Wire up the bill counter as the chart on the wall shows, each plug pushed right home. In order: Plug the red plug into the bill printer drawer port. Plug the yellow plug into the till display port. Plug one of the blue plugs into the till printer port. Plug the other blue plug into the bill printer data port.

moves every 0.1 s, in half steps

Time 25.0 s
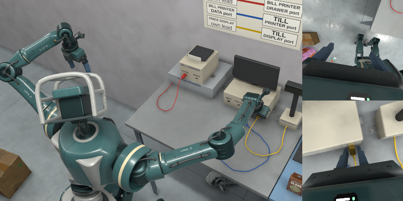C544 R588790498529589535577499437028e529729418 L385713535500600500577500436110e318683512

hold
R491482491500500500512
R483464479500498500500
R476452467500484500500e503474450
R474450466500468502522e501478446
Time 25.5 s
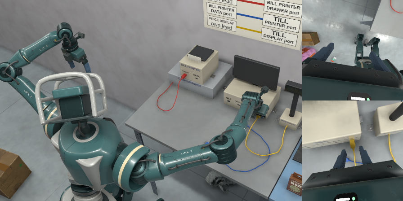C544 R584782493526589537583499444044e529726411 L385713535500600500577500436110e318684512

R480462475500454502500
R489478487498444500500
R493490490498440500500
R493490492498438502500
R493488490498438502500
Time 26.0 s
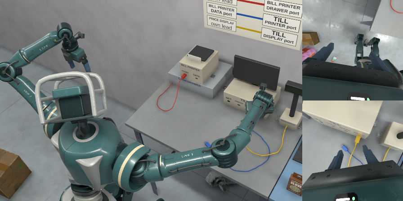C544 R581776489502590544600500495060e530727408 L385713535500600500577500436110e318683512

R491490491500438500500
R491496491500440498500
R492504495498442500500
R490520503498456500500
R487532511500470500500
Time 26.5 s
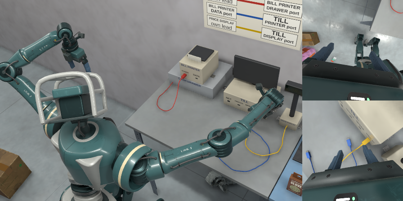C544 R578778488480590539590501543060e528730421 L385714535500600500577500436110e318683512

R493526508
R498514504500496498500
R500504502
hold
hold
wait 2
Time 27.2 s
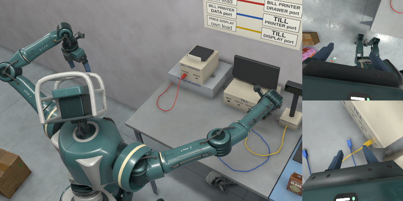C544 R577780489479590539588500547060e528732424 L385713535500600500577500436110e318683512

R492510505494500496464
R484522507488500495500e500494496
R481530509486500493500e500492498
R479532511485498491500
R483532509488498493500
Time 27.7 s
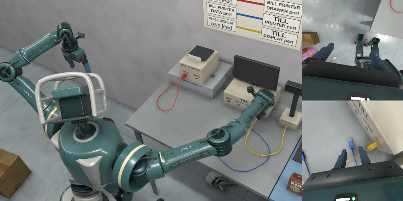C544 R573787491484594529588500547032e528731423 L385713535500600500577500436110e318684512

R491530509494500496500
R495528508
R495528508
R495526508500500500500
R496524506
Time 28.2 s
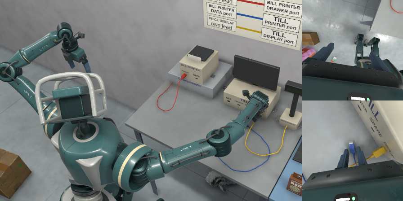C544 R571795494486596526588500548024e528734425 L385713535500600500577500436110e318683512

R498514504
R500504500
hold
R500500498500500500476
R500500500
